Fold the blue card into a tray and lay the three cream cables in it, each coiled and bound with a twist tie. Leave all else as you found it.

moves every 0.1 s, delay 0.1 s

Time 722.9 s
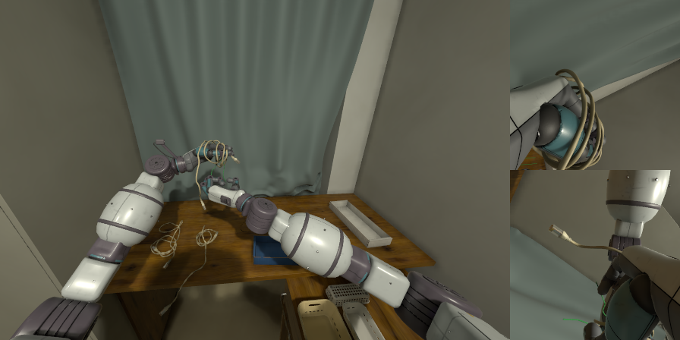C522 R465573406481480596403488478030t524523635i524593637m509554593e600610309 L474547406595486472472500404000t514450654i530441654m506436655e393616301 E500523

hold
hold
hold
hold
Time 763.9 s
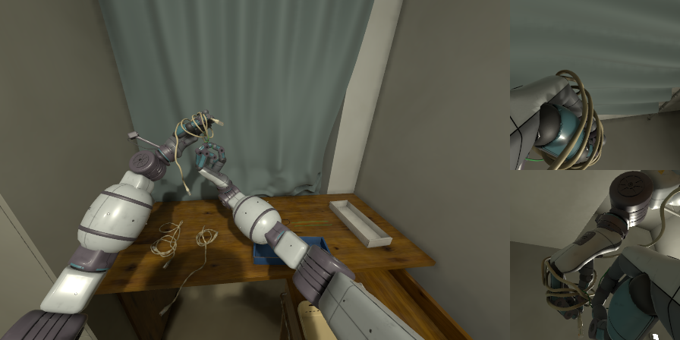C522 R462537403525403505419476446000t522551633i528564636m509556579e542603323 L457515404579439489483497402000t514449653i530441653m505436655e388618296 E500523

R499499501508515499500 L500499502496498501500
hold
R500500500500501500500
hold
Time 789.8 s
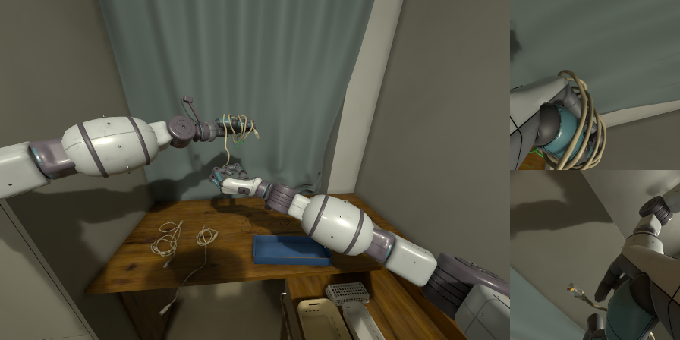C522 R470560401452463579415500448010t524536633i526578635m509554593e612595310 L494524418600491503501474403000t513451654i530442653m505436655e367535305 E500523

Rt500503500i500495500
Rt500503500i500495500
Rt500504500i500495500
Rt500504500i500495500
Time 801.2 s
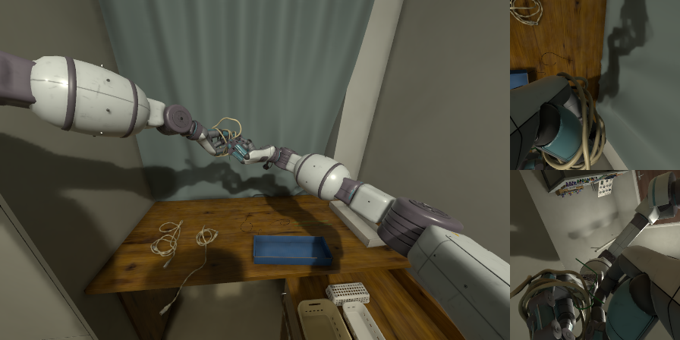C522 R477534408423439521463516409000t524546634i528564636m509556579e591569328 L475538427577492563509403476000t514450653i530442653m506436655e380485292 E500523

R501500500
hold
hold
hold
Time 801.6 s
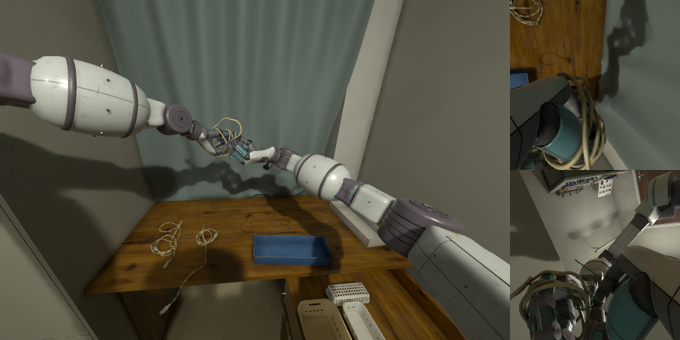C522 R477534408423439521463516409000t524546634i528564636m509556579e592569328 L475538427577491563509403476000t514450653i530442653m506436655e380485292 E500523

Rt501508496i501493495m500500501
Rt500503498i500500498m500499506
Rt500497499i499509499m500499511
R500499499t500494500i499511500m499501510
Rt500493500i498511500m499500509
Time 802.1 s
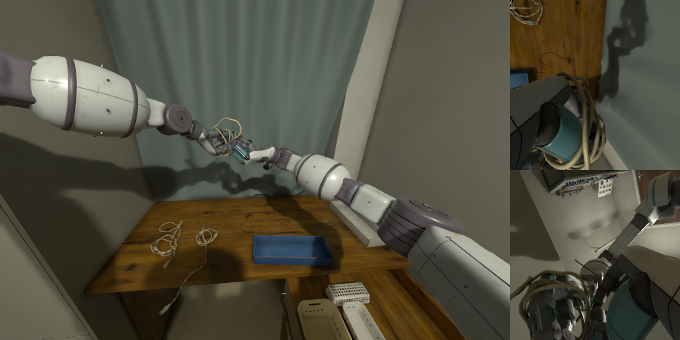C522 R477534408423439521463516409000t524545633i527569635m509554587e592569328 L475538427577492563509403476000t514450653i530442653m506436655e380485292 E500523

Rt500496501i499505501m500499504
Rt500499500m500500502
Rm500500501
hold
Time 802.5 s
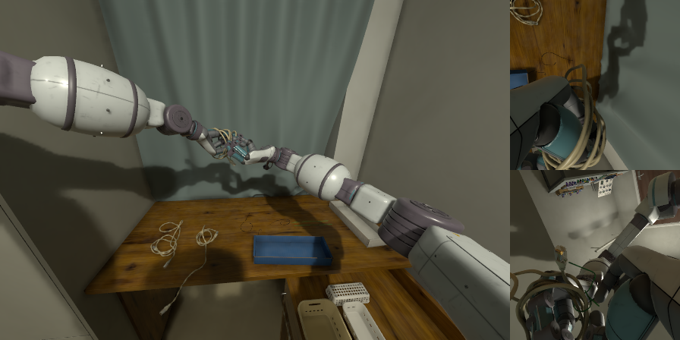C522 R477534408423439521463516409005t524541633i526576636m508555592e592569328 L475538427577492563509403476000t514450653i530442653m506436655e380485292 E500523

hold
R501499500
hold
R501499499
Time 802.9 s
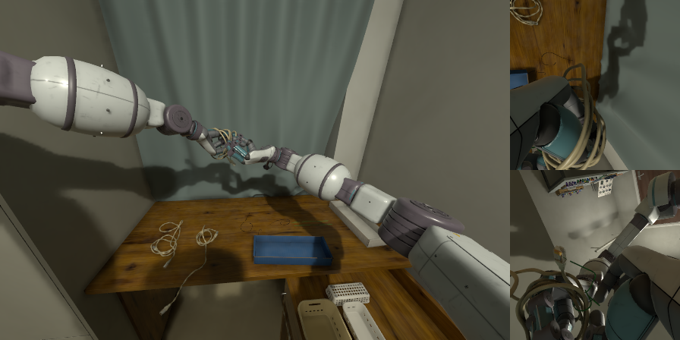C522 R477534408423439521463516409004t524541633i526576636m508554593e592569328 L475538427577491563509403476000t514450653i530442653m506436655e380485292 E500523

hold
R503501499t500496500i499503499
R508504498t500493500i499506499e508498497
R513506496t500492500i499507499
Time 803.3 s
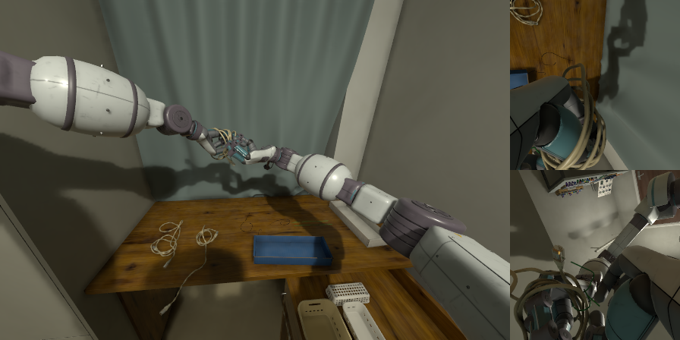C522 R478534408423439521463516409005t524540633i526577636m508554593e593569327 L475538427577491563509403476000t514450653i530442653m506436655e380485292 E500523

R515506495i499505500
R515506495
R515505495
R516505495
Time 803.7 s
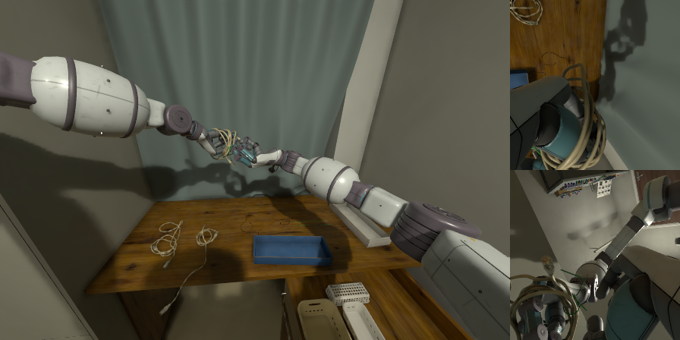C522 R483536406423439521462515409016t524533633i526584635m508554593e598570325 L475538427577492563509403476000t514450653i530442653m506436655e379485292 E500523

R516504494
R518503493
R518502493
R514503494
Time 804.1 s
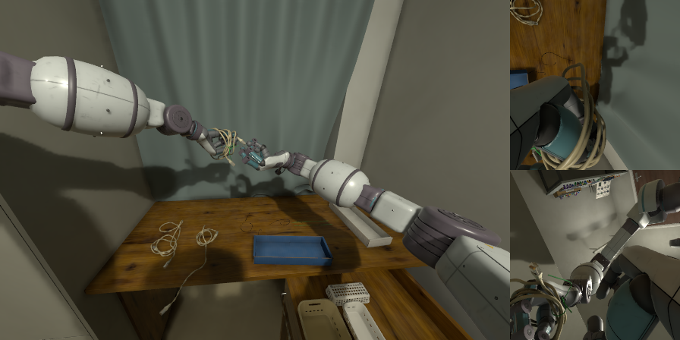C522 R490538403423439521462516409016t524533633i525584635m508554593e604572322 L475538427577491563509403476000t514450653i530442653m506436655e380485292 E500523

R507502497
hold
hold
hold
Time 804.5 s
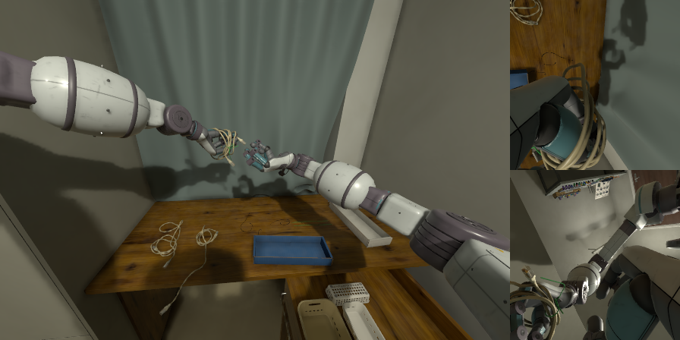C522 R494539402423439521462516409016t524533633i525584635m508554593e607572320 L475538427577492563509403476000t514450653i530442653m506436655e380485292 E500523

hold
hold
hold
hold
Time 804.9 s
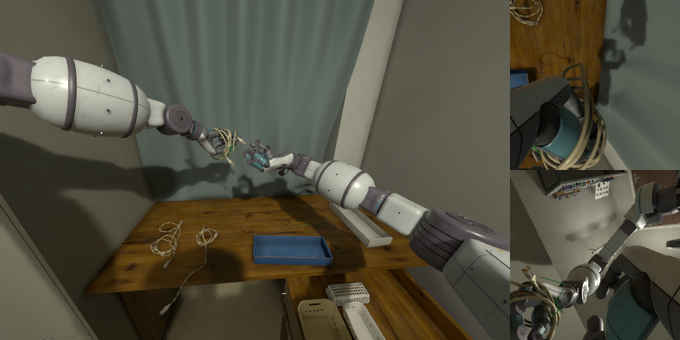C522 R494539402423439521463516409016t524533633i525584635m508554593e607572320 L475538427577491563509403476000t514450653i530442653m506436655e380485292 E500523

R501500499498500499500 L500500500
R506501493487499497500t500503500i500497500 L502499500501503500500
R512501485476499496500t500505500i500495500e534498480 L503497499502507500500
R516503481470499496500e541497475 L503497498503508500500
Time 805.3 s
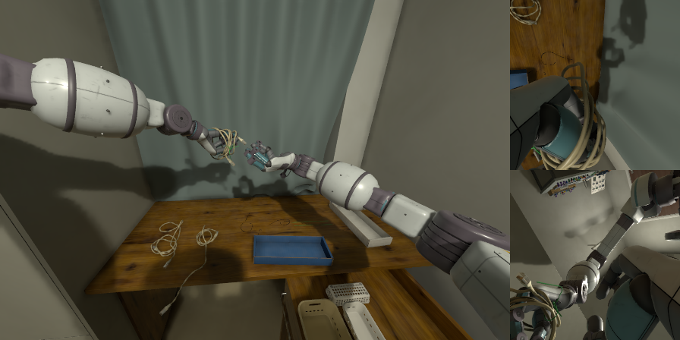C522 R495539400422444528463505407015t524534633i526583635m508554593e610572319 L476538427579491561508404475000t514450653i530442653m506436655e379486293 E500523

R515501481469498496500i500497500 L503495497504508500500t508490498
R513502483469498497500t500499500m500500499 L504496497503508501500t508491498e484531506
R511502486469497498500t500497500m501500500 L502497499503508501500e483534505
R509503488469497499500t500501500m501500500 L501497500503508500500
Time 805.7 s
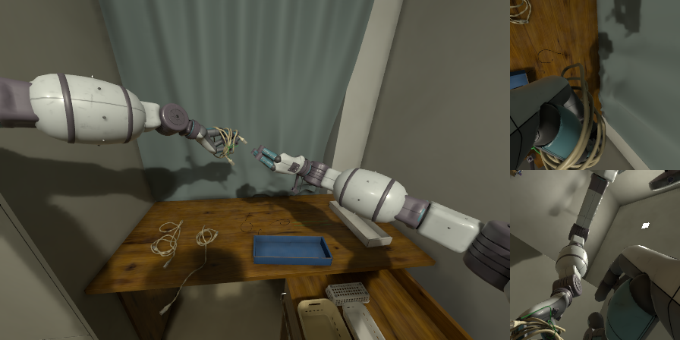C522 R500541395419463545464470411009t524537633i526579635m508554593e626571309 L477536426585490552506405471000t514450653i530442653m506436655e371498295 E500523

R507501489469497501500t500502499i500497499m500500499 L501497500503508500500
R505502490469497502500t500501500i500500501m499500500e518497483 L503497498503508500500
R504502492469496503500i500499500e514497486 L503497498503508500500
R501502495469496504500t500500501i500501501m500500501e511499489 L504496498503508500500
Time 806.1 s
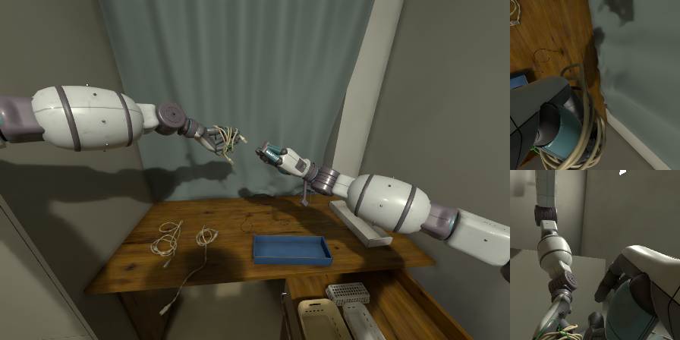C522 R504543390417488554469430436009t524537633i526578635m508554592e635570300 L479535425591488541503406466000t514450653i530442653m506436655e367509297 E500523

R498504497470497506500i500501500e508503491 L503497499503507500500
R495504500470497507500e505507494 L503498500503507500500t508490498i500502499
R493502501470497508500e502509496 L503496499503508500500t508488497i500503499
R491504502470497509500 L503498499503508500500t509487497i500504499m500506498
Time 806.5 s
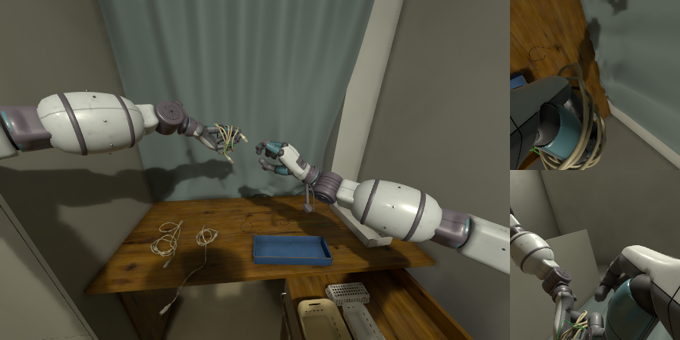C522 R502544389414505551479406472009t524537634i526579635m509554593e639570297 L480533424594487530500408461000t514450653i530442653m506435655e367516300 E500523

R489503504471498510500 L503496499503507500500t509486496i499505498
R487503506471498511500 L503496499503507500500t509485496m501507497
R485504507472498512500 L503497499503507500500t509484496i499506498
R485504508475499512500e482538502 L503497499502507500500e503516507
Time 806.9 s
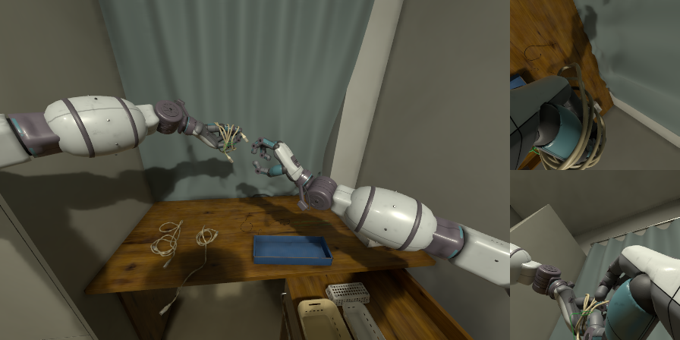C522 R498546390411512544491401509009t524537634i526579635m509554593e637577297 L481532423597486521496409458000t513450653i530442653m505435655e367522302 E500523

R485504508478500511500 L503497499502506500500
R486503508480500511500 L503498499502506500500t509484495
R487504507482500511500e484520505 L502499500502505500500
R488503507484501510500e495490511 L502498499502504500500
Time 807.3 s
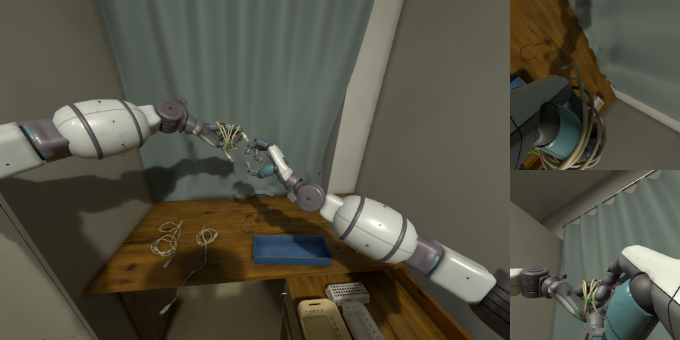C522 R491548393408511537508411546009t524537634i526579635m509554593e628593298 L483532422599486510492411456000t514450654i530442653m506436655e369527305 E500523

R488502508485501510500e499476513 L501496499502504500500
R485506509481501512500e493480515 L502498499502505500500e504511506
R481505511478501514500 L503497499502506500500
R481505513482501511500 L502500500502505500500e505512507
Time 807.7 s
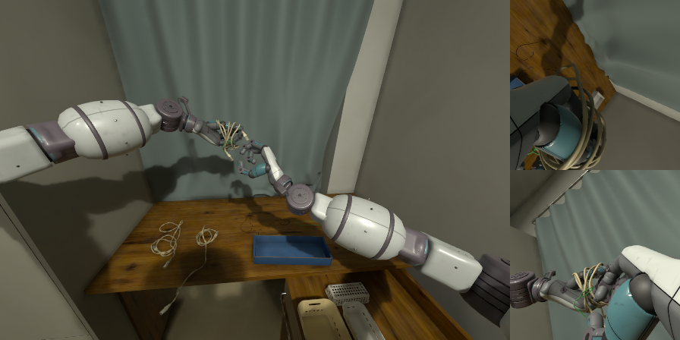C522 R485549396407504535522428566009t524537634i526579635m509554593e625589303 L484530421599486503489412454000t514451653i530442653m506436655e370530307 E500523

R484501513489501507500 L501498500501503500500
R488497512 L501499500e502507503
R489494510 Le501504502
R490494510500501500500
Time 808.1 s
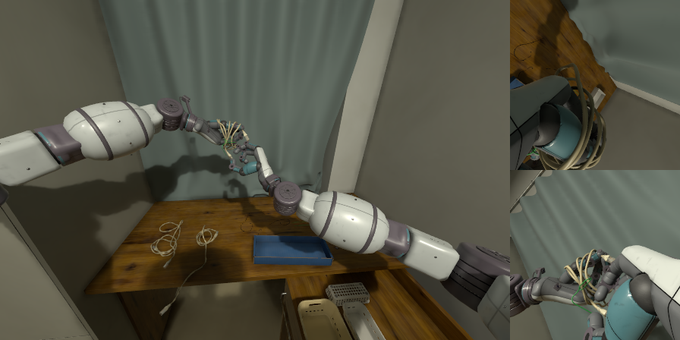C522 R479550401406501535528441576009t524537634i526579635m509554593e619586308 L484529421599486499487412453000t514451653i530442653m506436655e372533308 E500523

R490496510
R493496507
hold
hold
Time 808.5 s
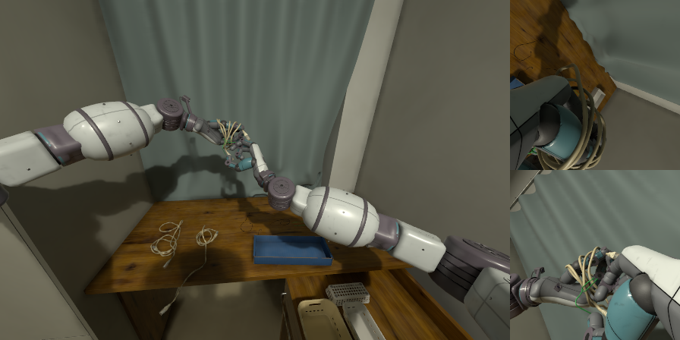C522 R475547405407501536528441575009t524537634i526579635m509554593e615585312 L484529421599486499487412453000t514451653i530442653m506436655e372533309 E500523

hold
hold
hold
hold
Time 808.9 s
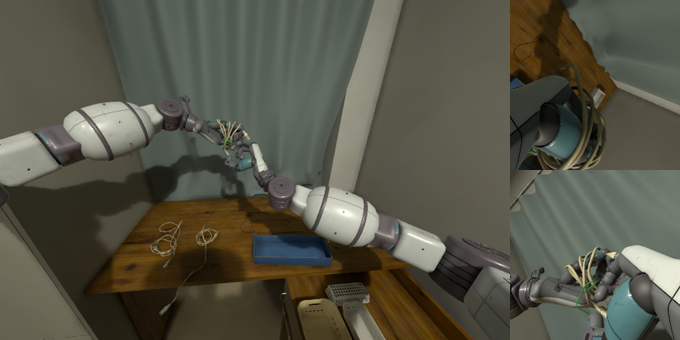C522 R475547405407501536529441575009t524537634i526579635m509554593e615584312 L484529421599486499487412453000t514451653i530442653m506436655e371533309 E500523

R497499501501497503500
R494498501502495507500
R493500501503493508500
R493499501504493509500
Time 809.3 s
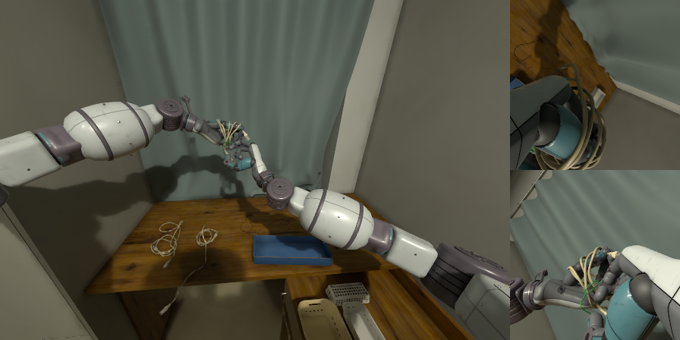C522 R473546405405495532528441576009t524537634i526579635m509554593e612590312 L484529421599486500488412453000t514451653i530442653m506436655e371533309 E500523

R493499501503494509500
R493499500503494509500e463549490
R493498500503494509500e464541491
R493501501503494508500e476521497
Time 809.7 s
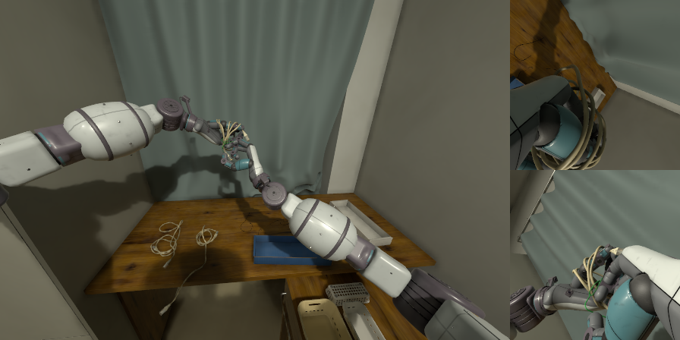C522 R471545405404482522528441575009t524537634i526579635m509554593e600608309 L484529421599486499488412453000t514451653i530442653m506436655e371533309 E500523

R495500501502496506500e489505501
Re498499502
R500500499
Rt500502500i500498500
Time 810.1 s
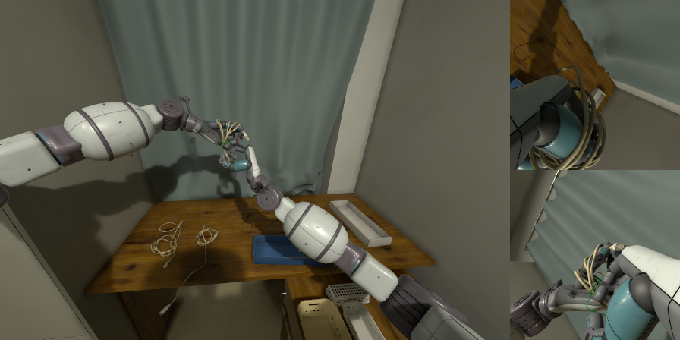C522 R469545405404476517528441576009t524537634i526579635m509554593e594613309 L484530421599486499487412453000t514451653i530442653m506436655e372533309 E500523

Rt500505500i500495500
hold
Rt500504500i501495500
Rt500503500i501495500
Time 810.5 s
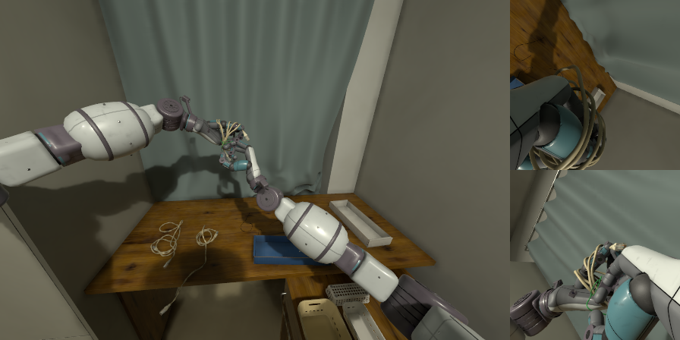C522 R469545405405476517528441575003t524541634i526575636m509554593e594613309 L484529421599486499488412453000t514451653i530442653m506436655e372533309 E500523

Ri501495500
Rt500503500i500495500
Rt500504500i500495500
Rt500504500i500495500
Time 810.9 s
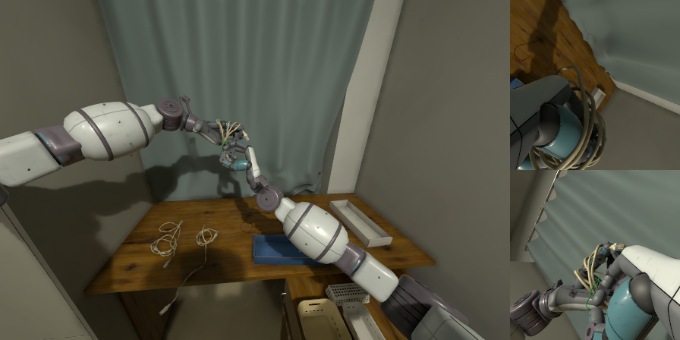C522 R469545405404476517528441575000t524545634i527569636m509554593e594613309 L484529421599486499488412453000t514451653i530442653m506436655e371533309 E500523

Rt500504499i501495499
Rt500505500i501495499
Ri501496499
Rt500505500
Rt500506499
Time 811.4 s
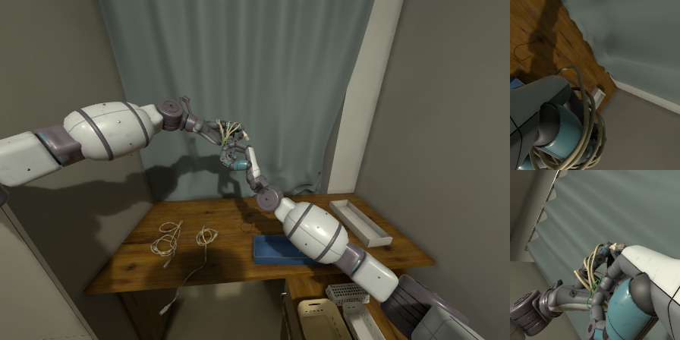C522 R469545405404476517528441575000t524549634i528565636m509554593e594613309 L484530421599486499488412453000t514451653i530442653m506436655e372533309 E500523

Rt500506499
Rt501503497i501497497m500500499
Rt501506496i501493496m500500496
Rt502508494i502491494
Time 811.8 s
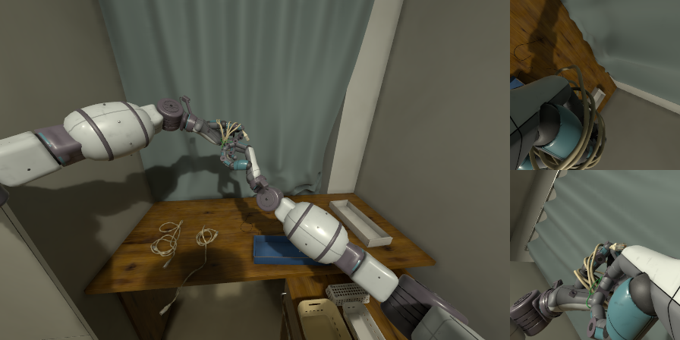C522 R469545405404476517528441575000t524550634i528565636m509554593e594613309 L484529421599486499488412453000t514451653i530442653m506436655e372533309 E500523

Ri501491495m500500496
Rm500500496
Rm500500496
Rt502509496m500500496
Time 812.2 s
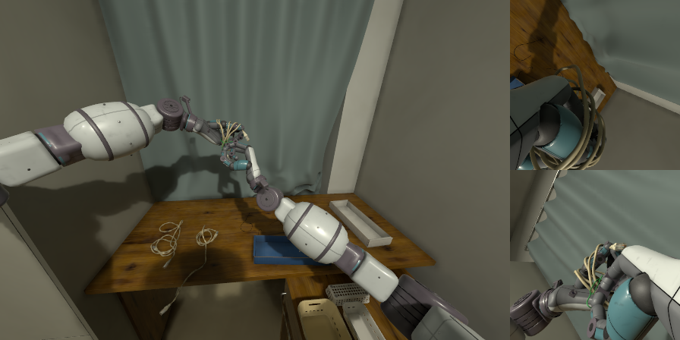C522 R469545405404476517528441575000t523550634i528564635m509555587e594613309 L484529421599486499488412453000t514451653i530442653m506436655e372533309 E500523

Rm500500496
Rm500500496
Rm500500496
Rm500500496
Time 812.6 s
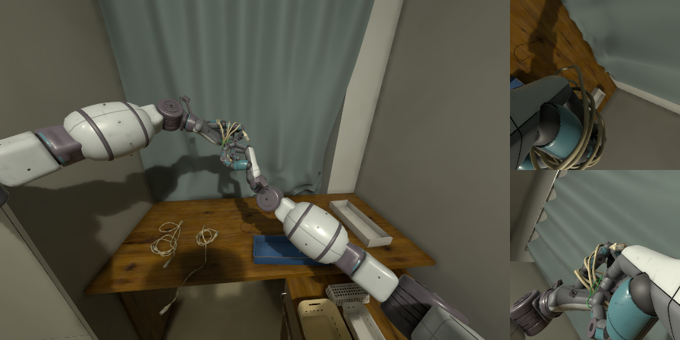C522 R469545405404476517528441575000t523550634i528564636m509555582e594613309 L484529421599486499487412453000t514451653i530442653m506436655e372533309 E500523

Rm500501497
hold
hold
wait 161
R506499500501498493500 L500498500504496497500
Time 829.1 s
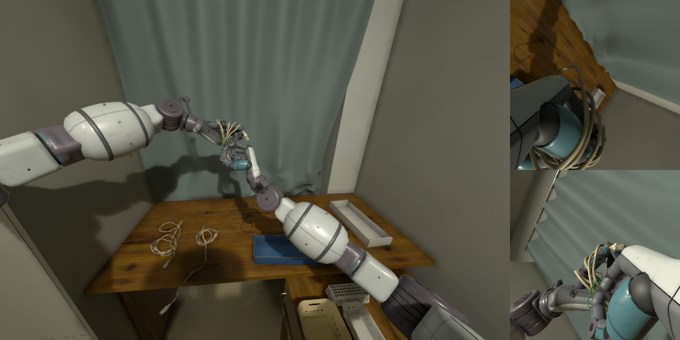C522 R469545405404476517528441575000t523550634i528564636m509556579e594613309 L484529421599486499487412453000t514451653i530442653m506436655e372533309 E500523

R511498500501495486500 L501495499507492493500
R516495501502494483500 L501493498508490491500
R515496501502494483500 L502493497508490491500
R515497502502496483500 L501495498508491492500
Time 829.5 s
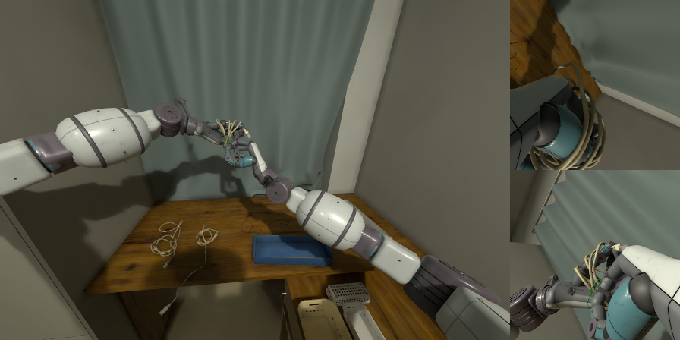C522 R473545405401493511513436575000t523550634i528564636m509556579e605600311 L484527421597477508485419444000t514451653i530442653m506436655e367536306 E500523

R514498503502497484500 L500496499507491492500
R513498503502496485500 L500495500507491492500
R513495503502496485500 L501495499507491492500
R515494503503497483500 L501495499508491492500
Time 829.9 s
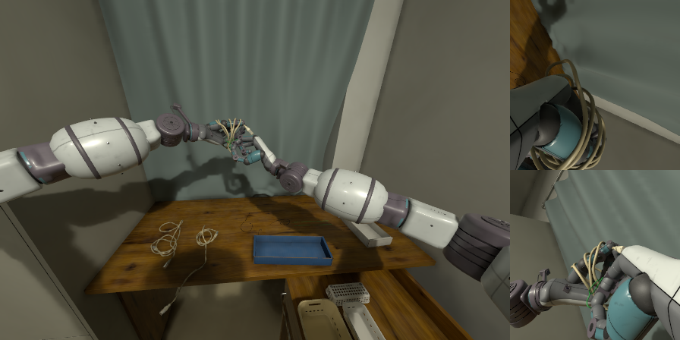C522 R478545405401511506497433574000t523550634i528564636m509556579e619570313 L485525421593466516484426435000t514451653i530442653m506436655e364539303 E500523

R515494504504498482500 L502494499508490491500
R515493505505498483500 L503494499509490491500
R516493506506499482500 L503493499509489490500
R518492508507499480500 L503494500510488489500e505487503
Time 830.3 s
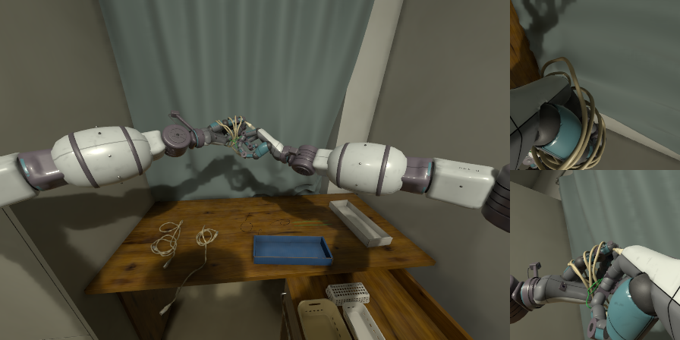C522 R485543407407535504477431569000t523550634i528564636m509556579e623541312 L485521421584451524486438423000t514451653i530442653m506436655e362539302 E500523

R519488509509500479500 L503490500512486488500e509491507
R520486510511502478500 L503491500512485487500e513498512
R519486511515504478500 L503492501512485487500e517504516
R516487510518508480500 L504494501509488489500
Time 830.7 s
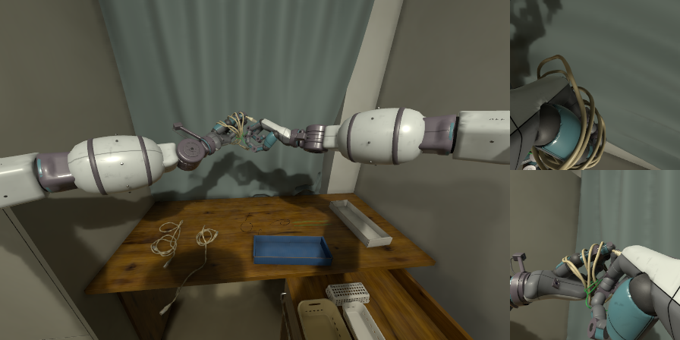C522 R494540411421560513458432560000t523550634i528564636m509556579e621514307 L486517421569433529493454412000t514451653i530442653m506436655e366536304 E500523

R508492505519512485500 L502495503505493493500
R501499499519515490500 L502498503501498498500
R498501497518515494500 L501500503498500500500
R499500498517515495500 L501499502498501501500
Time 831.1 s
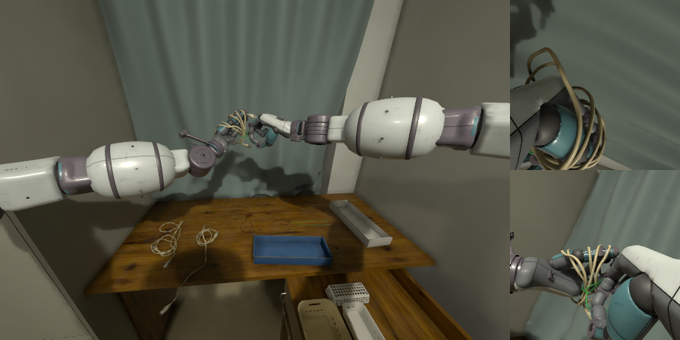C522 R497538415439567542453426549000t523550634i528564636m509556579e625512304 L486515422561427531498460409000t514451653i530442653m506436655e370538308 E500523

R500499499517514495500 L501500502498502501500
R499500498519516494500 L500500503498502501500
R497501498522519493500e496558511 L500500503497502502500
R496501497524521493500 L501500503497502503500
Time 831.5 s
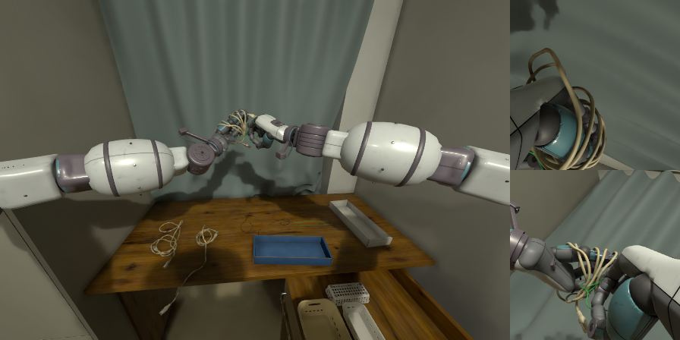C522 R498537415454559566456420540000t523550634i528564636m509556579e630537306 L487515423562428531496457410000t514451653i530442653m506436655e370537308 E500523

R496500497525521492500e483540515 L500500503497502502500
R496502498525521491500e479531516 L500500503497502502500
R495502499525521491500e475525518 L501500503497502502500
R495503499524522491500e471523519 L501499503497502502500
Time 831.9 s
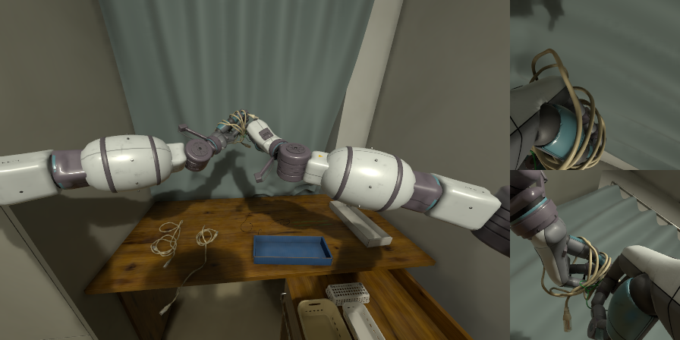C522 R499536415488531594455414523000t523550634i528564636m509556579e624553312 L487515424566432533495453412000t514451653i530442653m506436655e369535307 E500523

R495504499523522490500e469520519 L501501504497502503500
R494504499523522489500e467517518 L501500503497502503500
R494504499523522488500e466515518 L501501503497502502500
R495505500522522488500e466513517 L501501503497502502500
